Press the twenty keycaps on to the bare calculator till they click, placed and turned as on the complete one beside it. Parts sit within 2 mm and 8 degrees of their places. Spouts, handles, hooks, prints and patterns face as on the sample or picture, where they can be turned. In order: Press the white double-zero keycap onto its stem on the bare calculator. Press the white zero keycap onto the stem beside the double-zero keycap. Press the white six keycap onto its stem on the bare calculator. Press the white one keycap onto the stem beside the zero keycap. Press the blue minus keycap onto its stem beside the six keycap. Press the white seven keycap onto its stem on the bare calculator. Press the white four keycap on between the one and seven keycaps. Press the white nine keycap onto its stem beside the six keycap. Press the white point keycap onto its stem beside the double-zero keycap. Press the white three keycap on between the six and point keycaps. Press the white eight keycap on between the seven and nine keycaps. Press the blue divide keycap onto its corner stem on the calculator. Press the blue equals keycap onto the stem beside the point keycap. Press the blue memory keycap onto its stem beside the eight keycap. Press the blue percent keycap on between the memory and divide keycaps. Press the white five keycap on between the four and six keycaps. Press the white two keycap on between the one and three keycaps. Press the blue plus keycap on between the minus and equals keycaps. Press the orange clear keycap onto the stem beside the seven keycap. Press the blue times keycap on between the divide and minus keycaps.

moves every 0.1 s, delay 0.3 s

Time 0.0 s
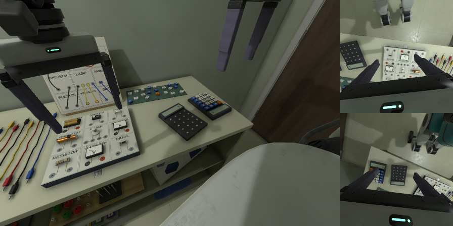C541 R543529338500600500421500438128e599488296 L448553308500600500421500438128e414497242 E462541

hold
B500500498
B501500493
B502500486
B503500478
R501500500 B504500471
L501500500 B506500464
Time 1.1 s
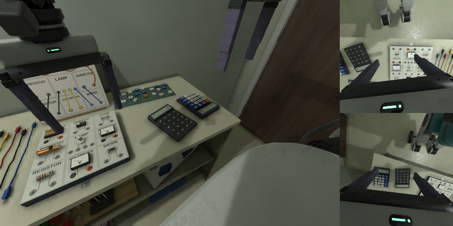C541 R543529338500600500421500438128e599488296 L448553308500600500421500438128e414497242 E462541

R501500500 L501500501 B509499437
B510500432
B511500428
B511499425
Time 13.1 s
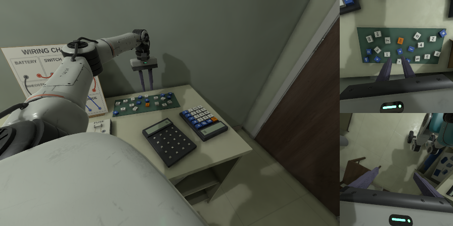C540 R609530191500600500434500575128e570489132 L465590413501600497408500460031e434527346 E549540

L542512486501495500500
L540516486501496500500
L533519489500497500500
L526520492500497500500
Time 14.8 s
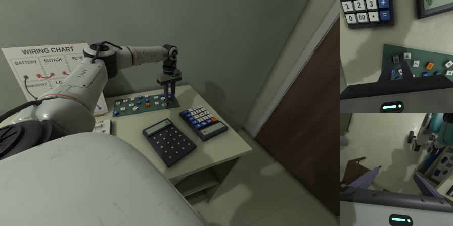C540 R609530191500600500434500575128e570489132 L497604403500600500415500447027e445530348 E549540

hold
L500500500500500500473
hold
hold
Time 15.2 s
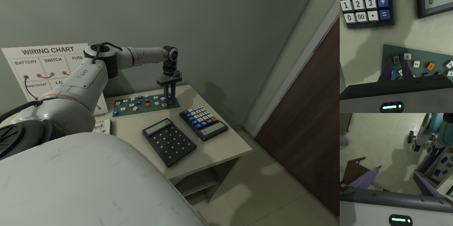C540 R609530191500600500434500575128e570489132 L497605403500600500415500447027e445530348 E549540

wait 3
L500499500
L500493500
L501487499
L501483490500495500500
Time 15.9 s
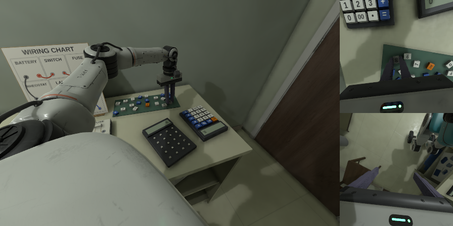C540 R609530191500600500434500575128e570489132 L497605403500600500415500447020e445530348 E549540

L502483479500488500500
L502485466500481500500
L503488455500476500500
L504490450499473500500
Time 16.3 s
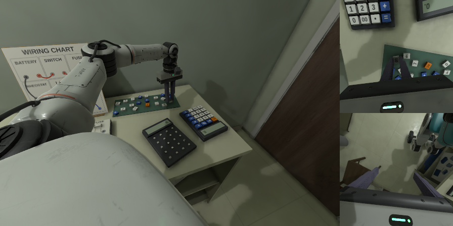C540 R609530191500600500434500575128e570489132 L497600401500600500417500445020e444528348 E549540

L504492448499471500500
L504495446499470500500
L504497446498470500500e487496495
L504498447498470500500e493497497
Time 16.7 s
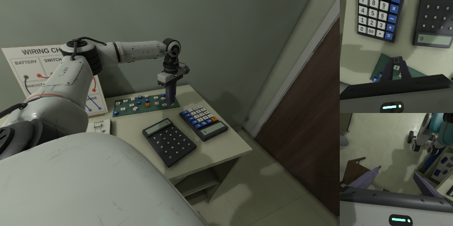C540 R609530191500600500434500575128e570489132 L499595383500600501441501420020e433527345 E549540

L504498446499470500500e495499498
L504500446499471500500e498498499
L504501446499471500500e503498501
L505503447499470500500e507495502
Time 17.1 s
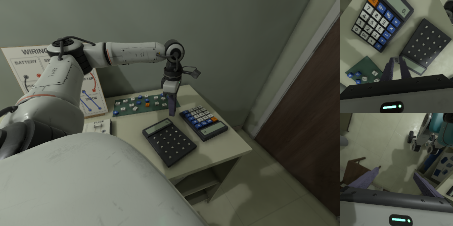C540 R609530191500600500434500575128e570489132 L501592359500600501482501402020e427526343 E549540

L505505448499470500500e511492503
L504507452498474500500e515492503
L503509460499478500500
L502511473499484499500
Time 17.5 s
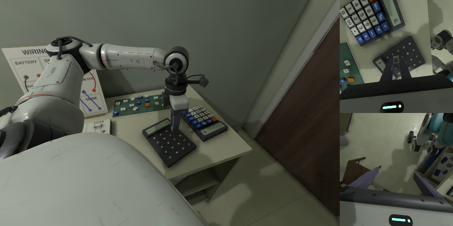C540 R609530191500600500434500575128e570489132 L503593332500600502533502405020e430524344 E549540

L502511484499491499500
L501507493499496500500
hold
hold
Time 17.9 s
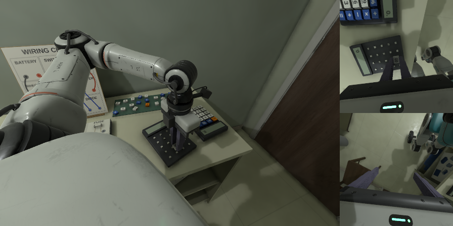C540 R609530191500600500434500575128e569489133 L504596318500600501557501418020e434522345 E549540

L500503501
L499507501
L499508501
L500507500
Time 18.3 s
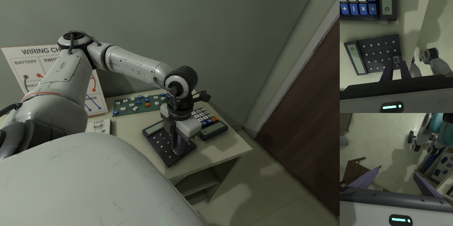C540 R609530191500600500434500575128e570489133 L504598316500600500560500420020e435522345 E549540

L500509500
L500511500
L500511500
L500512501
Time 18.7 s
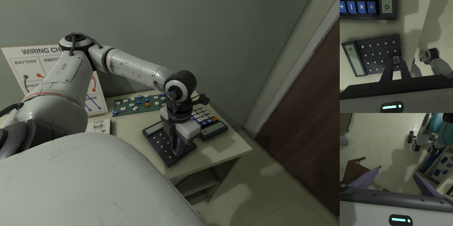C540 R609530191500600500434500575128e570489133 L504601316500600500560500420020e435523346 E549540

L500508501
L500503500
L500502500
hold
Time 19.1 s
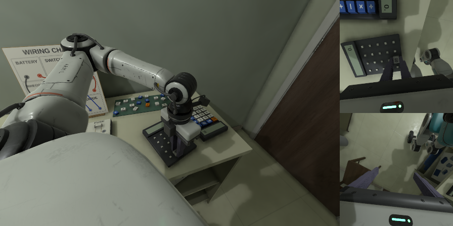C540 R609530191500600500434500575128e570489133 L504602317500600500560500420020e436524346 E549540

hold
hold
L500500500
hold
hold
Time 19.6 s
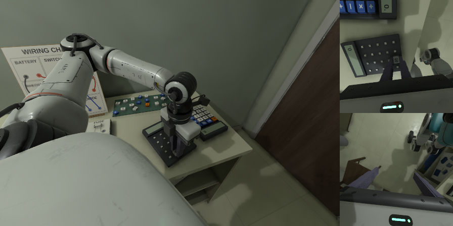C540 R609530191500600500434500575128e570489133 L504602316500600500560500420020e436524346 E549540

hold
L500500500500500500510
L500500500500500500505
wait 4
L500498500
L500494500
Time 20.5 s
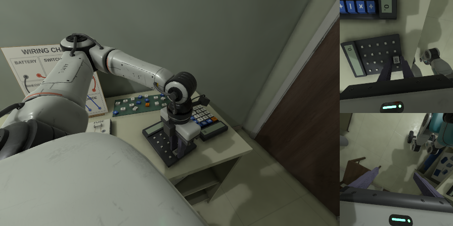C540 R609530191500600500434500575128e570489132 L504602316500600500560500420025e436524346 E549540

L498489503500499500500
L493486510500498500500
L486486518499496501500
L479489527499493501500
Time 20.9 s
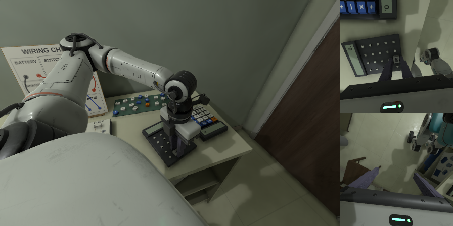C540 R609530191500600500434500575128e570489133 L504600316500600500560500420025e434523345 E549540

L474492534500491501500
L471494537500491501500
L470496539499491501500
L470498540499490501500
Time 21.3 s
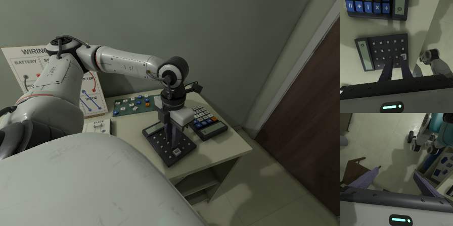C540 R609530191500600500434500575128e570489132 L496594326499600499567500425025e421528341 E549540

L470499539500490502500
L470500539500490502500
L471501539500490501500
L470502539500491501500
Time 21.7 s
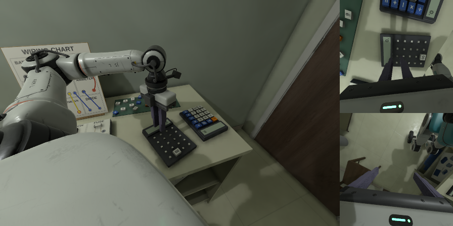C540 R609530191500600500434500575128e570489132 L485593341499600497576499435025e411534336 E549540

L470503539500491502500
L471504539500490502500
L471505539500490501500
L471507538499491501500
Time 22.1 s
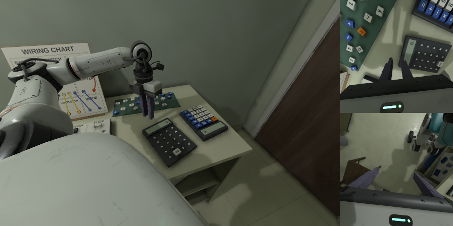C540 R609530191500600500434500575128e570489132 L471593358498600496585499447025e404538331 E549540

L473508536500491501500
L477510532500492501500
L482511525500494501500
L489511516
